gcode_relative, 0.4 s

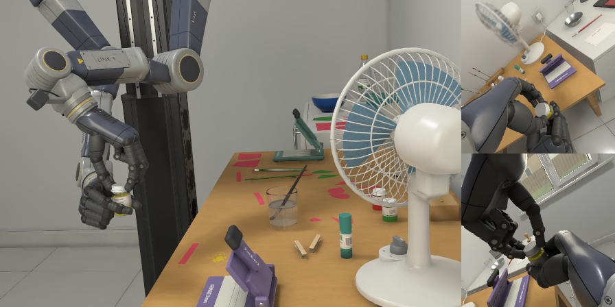R 497 111 146, 43 86 -28, 90 -39 20, 0, tips 25 35 122, 17 52 122, 7 46 60, -10 43 55, -22 42 50. L 486 95 195, 0 1 -100, -3 -100 -1, 23, tips 15 -28 124, 24 -66 125, 6 -66 125, -10 -43 56, -22 -42 51. Camera 1439 460 462, -96 -16 -22, -15 99 -8

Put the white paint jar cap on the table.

T1 M100 (thumb) -2.7 -10.9 9.9
T1 M100 (index) -3.0 10.2 10.1
T2 G91 G1 X-0.9 Y0.4 Z22.0 A0.0 B0.0 C0.0 S8.0
